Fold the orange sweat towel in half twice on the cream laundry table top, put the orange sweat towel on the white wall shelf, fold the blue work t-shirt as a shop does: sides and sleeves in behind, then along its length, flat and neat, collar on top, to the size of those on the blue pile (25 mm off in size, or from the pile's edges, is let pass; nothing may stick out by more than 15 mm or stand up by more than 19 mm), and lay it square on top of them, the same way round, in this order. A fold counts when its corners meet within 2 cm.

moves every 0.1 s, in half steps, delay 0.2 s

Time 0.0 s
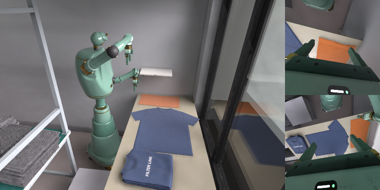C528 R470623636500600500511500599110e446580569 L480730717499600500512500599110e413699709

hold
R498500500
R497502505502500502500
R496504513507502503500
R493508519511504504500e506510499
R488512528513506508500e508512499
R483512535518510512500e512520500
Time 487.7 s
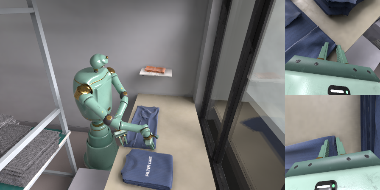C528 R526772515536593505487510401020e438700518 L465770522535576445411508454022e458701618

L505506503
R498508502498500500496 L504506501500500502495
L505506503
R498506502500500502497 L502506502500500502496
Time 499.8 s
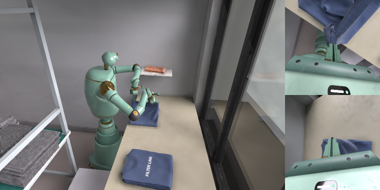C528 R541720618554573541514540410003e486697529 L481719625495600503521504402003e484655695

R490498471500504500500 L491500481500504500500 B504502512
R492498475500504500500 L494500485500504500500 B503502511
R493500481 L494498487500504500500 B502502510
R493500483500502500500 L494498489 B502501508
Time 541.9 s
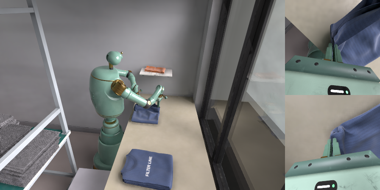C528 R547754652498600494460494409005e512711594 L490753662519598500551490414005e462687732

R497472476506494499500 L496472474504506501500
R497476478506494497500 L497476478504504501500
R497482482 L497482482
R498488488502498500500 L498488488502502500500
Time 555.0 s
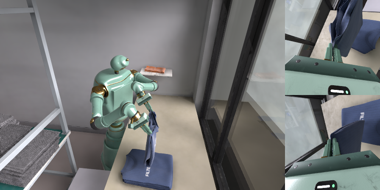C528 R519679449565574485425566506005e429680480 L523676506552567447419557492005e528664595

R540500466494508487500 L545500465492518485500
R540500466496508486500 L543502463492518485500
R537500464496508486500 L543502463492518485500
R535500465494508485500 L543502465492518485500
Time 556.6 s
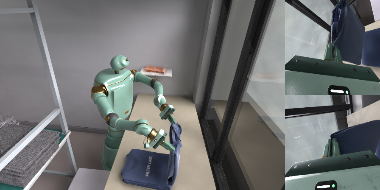C528 R548684422581547465453588508004e452676488 L558681478541535416447585510005e530657597

hold
hold
hold
hold
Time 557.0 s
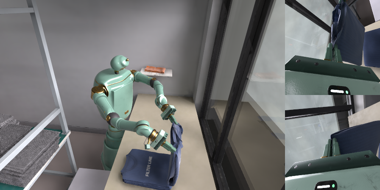C528 R549683421581546464454588508004e452676488 L559681478540535415448585510005e530656597

R500496500
R500494500
hold
hold
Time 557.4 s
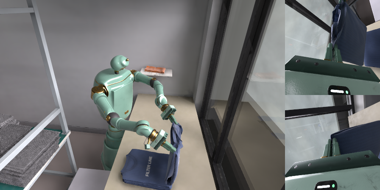C528 R549683421581546465454588508004e453676488 L559681478540535415448585510005e530656597

hold
hold
hold
hold
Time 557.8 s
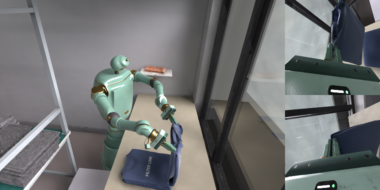C528 R549683421581546465454588508004e453676488 L559681478540535415448585510005e530656597

hold
hold
hold
R502498500500502498500
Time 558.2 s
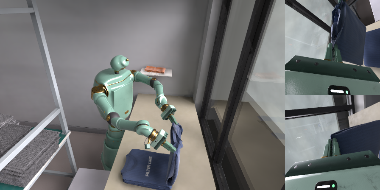C528 R549683421581546465454588508004e453676488 L559681478540535415448585510005e530656597

R508498501 L498498502e498490500
R514498500497502496500 L496498503e498488500
R516500500497502496500 L494500503e500492498
R518504499497504494500 L494502501e498494502
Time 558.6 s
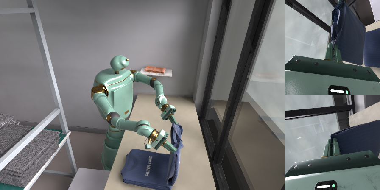C528 R551683421582545464455589508004e454674489 L559681478540535415448585510005e529655597

R520504499497504494500 L494504501e498494500
R516504498495504495500 L494504501e498496500
R512506500495504495500 L494508503e498494500
R508510501497504496500 L494510503
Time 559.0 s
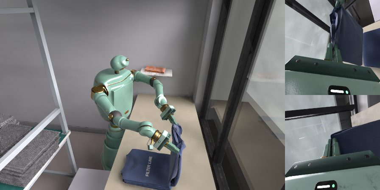C528 R554684421582542461458590508004e457673491 L558682478540535415448585510005e529654596

R504510499499502496500 L496510501
R502512500 L496512503
R502514500 L496516503
R502516502 L498518502
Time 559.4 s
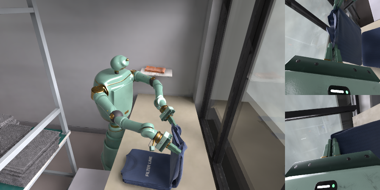C528 R556687421582539459460591507004e458674492 L557685478540535415448585510005e529654596

R500516502 L498516500
R498512500 L498512500
R498508500 L498508502
L498504502
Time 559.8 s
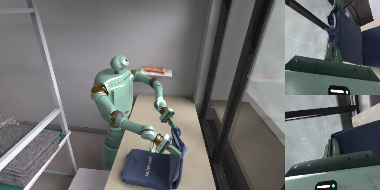C528 R556690421582539459460591507004e459676493 L557689478540535415448585510005e529657596

hold
hold
hold
hold
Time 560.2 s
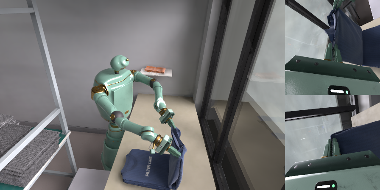C528 R556691420582539459460591507004e459676493 L557690478540535415448585510005e529657596

L498496502
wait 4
R502504502 L500504502
R504510501500502498500 L500510502
R504516499498504498500 L500516500
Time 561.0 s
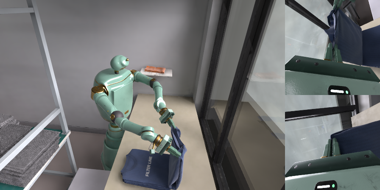C528 R556692420582539459460591507004e459675493 L557690478540535415448585510005e529657596

R502522500498502498500 L498520500
R498522500 L496522503
R492522503502496498500 L492522503498500500500
R480520505502494500500 L486520504
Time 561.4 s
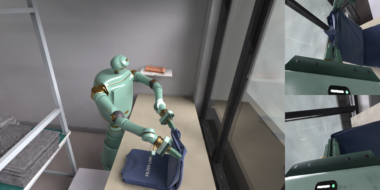C528 R557696420582538458461592507004e460677494 L556694478540535415448585510005e529661596

R472518504502494502500 L479520505
R464516503502492502500 L473518506
R460516506504492501500 L471518506
R461516508504492499500 L471518506
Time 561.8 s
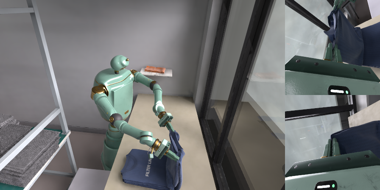C528 R553700421583540462460591507004e453684492 L553699479540534415447585509005e530664596

R463516507502492500500 L471518506
R464516505502494502500 L473518506500502498500
R468518505502494502500 L475518506
R471518506502494500500 L477518505
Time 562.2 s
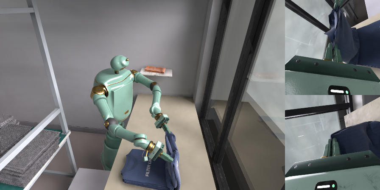C528 R544705422585542468458591507004e445691489 L546703480540534415448585509005e530667597

R469516507504496499500 L477518505498500500500
R469516507504496499500 L475518506498502500500
R469516507502494500500 L475516506
R469516507502494502500 L475518506
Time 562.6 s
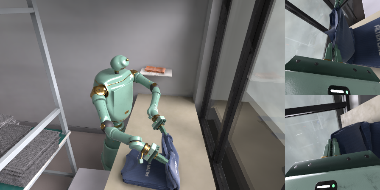C528 R538709423586543471458590508004e438696488 L542707481539533414448585509005e530670598

R469516507502496502500 L473518506
R469518507502496500500 L473516506500502500500
R469518507502494500500 L475518506
R469516507502494500500 L477518505
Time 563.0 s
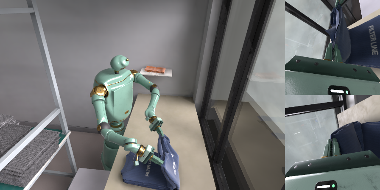C528 R531713425586544475457590508004e431699488 L536711482539533414448585509005e530673598

R471516506504494501500 L475518506
R471518506 L473518506
R471518506502496500500 L473518506
R468518505502494500500 L473520506
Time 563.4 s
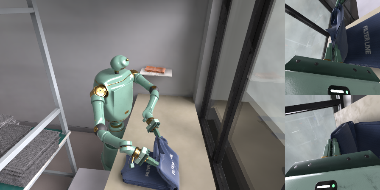C528 R525717426587545480456589508004e426701488 L531715483538533414448585509005e529677598

R470520504502494500500 L473520506498502498500
R470520504502496500500 L474518504
R471518506502496500500 L475520506500500498500
R471518506502494500500 L473520506
